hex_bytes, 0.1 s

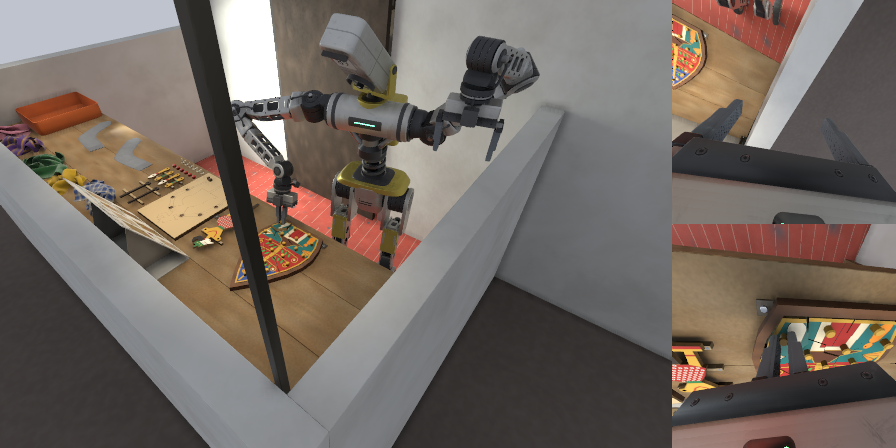R -224 915 1070, -10 95 -29, 94 0 -35, 11. L 292 421 743, 0 100 0, 91 0 -41, 110. Base. Camera 960, -1 66 75, 100 1 0

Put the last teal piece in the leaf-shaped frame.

7F4808826800800800FF2800800800800800800000800800800
